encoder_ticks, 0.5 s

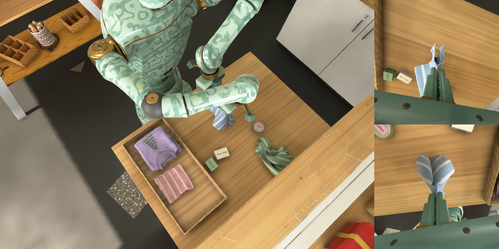R joints 115 4 -88 66 -118 125 18, 549 7 192, -18 0 -98, 4 -100 0, 2. L joints 146 10 -114 110 -88 77 -111, 459 8 193, 17 1 -98, -5 100 0, 2. Torso joints 179. Base. Camera 728 -354 1011, -26 22 -94, 66 75 -1
3359,2092,1045,2803,708,3473,2250,2,3709,2160,745,3299,1047,2921,788,2,179,0,0,2048

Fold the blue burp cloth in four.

3359,2090,1044,2801,708,3473,2249,1,3709,2161,745,3300,1046,2921,788,1,179,42,-124,2075
